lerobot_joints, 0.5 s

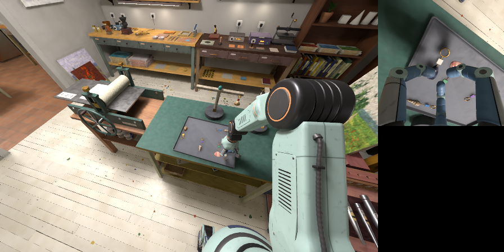R joints -11 43 108 -3 23 -76, 475 96 51, 4 0 -100, 1 100 0, 25, tips 0 -21 133, 18 10 132, -18 10 132. Torso joints 320. Base. Camera 43 229 767, 62 16 -77, 24 -97 0
{"j1.pos": -11.3, "j2.pos": 42.6, "j3.pos": 107.9, "j4.pos": -2.5, "j5.pos": 23.3, "j6.pos": -75.9, "grip.pos": 17, "thumb_x.pos": 0.0, "thumb_y.pos": -20.6, "thumb_z.pos": 132.9, "index_x.pos": 17.6, "index_y.pos": 9.9, "index_z.pos": 132.5, "middle_x.pos": -17.6, "middle_y.pos": 9.9, "middle_z.pos": 132.4, "t1.pos": 320.0, "forward.pos": 0.0, "left.pos": 0.0, "turn_left.pos": 0.0}

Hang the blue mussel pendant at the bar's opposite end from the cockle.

{"j1.pos": -11.2, "j2.pos": 44.2, "j3.pos": 106.5, "j4.pos": -2.4, "j5.pos": 25.4, "j6.pos": -79.3, "grip.pos": 18, "thumb_x.pos": 0.0, "thumb_y.pos": -21.4, "thumb_z.pos": 132.4, "index_x.pos": 17.9, "index_y.pos": 9.9, "index_z.pos": 132.3, "middle_x.pos": -17.8, "middle_y.pos": 9.9, "middle_z.pos": 132.2, "t1.pos": 320.0, "forward.pos": 0.2, "left.pos": 0.1, "turn_left.pos": 0.0}
